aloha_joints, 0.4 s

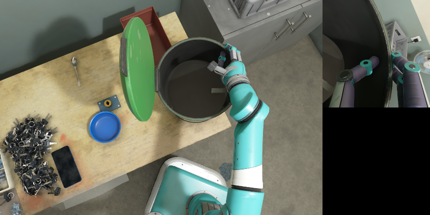R joints -15 4 88 15 34 -5, 547 173 358, 77 41 -49, 61 -27 74, 0, tips 0 -3 119, 10 15 125, -10 6 123. Torso joints 402. Camera 197 233 1041, 18 8 -98, 37 -93 0
[-0.255, 0.078, 1.534, 0.270, 0.596, -0.087, 0.00, 0.000, -0.003, 0.119, 0.010, 0.015, 0.125, -0.010, 0.006, 0.123, 0.402]

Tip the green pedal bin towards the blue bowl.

[-0.235, 0.176, 1.403, 0.480, 0.798, -0.452, 0.00, 0.000, 0.016, 0.107, 0.010, -0.008, 0.112, -0.010, -0.013, 0.112, 0.402]
